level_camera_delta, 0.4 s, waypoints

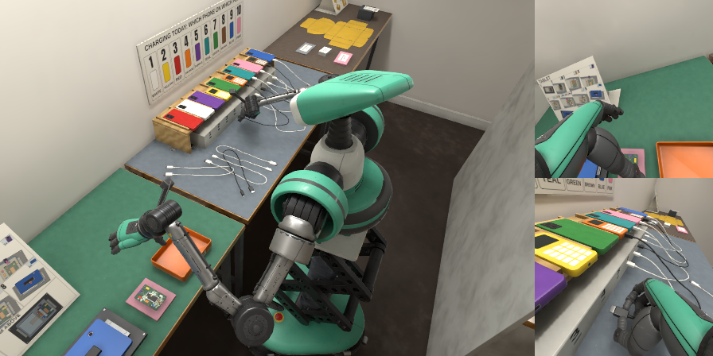R -61 976 1344, -40 90 16, 39 1 92, 4, tips 18 33 106, 18 60 108, 6 45 63, -10 42 57, -22 41 52. L -297 812 525, 1 98 18, 100 0 -3, 96, tips 15 12 123, 21 -106 124, 4 -106 125, -13 -107 122, -28 -104 102. Base. Camera 1014, 5 72 70, 100 -6 0

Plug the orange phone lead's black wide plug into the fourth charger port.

R493507517501509500496t501516490i504483489m500500500r500501499l500501499 L500500500 B500500500
